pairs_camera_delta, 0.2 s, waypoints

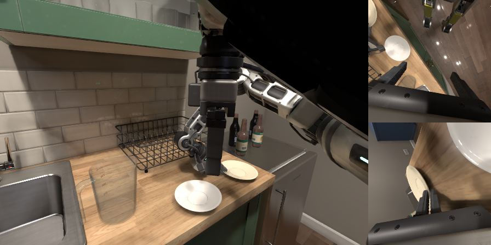R 153 188 689, 74 59 33, -64 76 9, 6. L 51 47 308, -2 96 27, -15 27 -95, 110. Camera 390, 2 -96 -27

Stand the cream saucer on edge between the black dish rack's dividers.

R: position x=+0 y=-12 z=-3 rotation rx=-0.5 ry=-0.2 rz=+0.8 grip=-6 | L: position x=+0 y=+0 z=+0
